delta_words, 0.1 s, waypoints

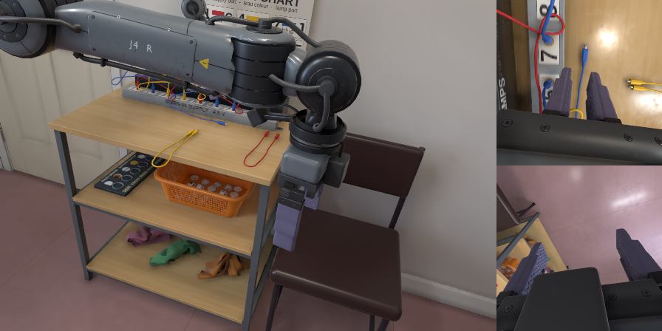R 102 331 407, 0 100 0, -45 0 -89, 94. L -71 465 1212, 30 94 -19, -44 -5 -90, 23. Base. Camera 564, 5 52 85, 100 -9 0

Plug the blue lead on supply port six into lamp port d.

R right 0 tipaway 0 L left 24 down 22 near 10 tipnear 6 ccw 9 tipright 22 open 23 B500500500
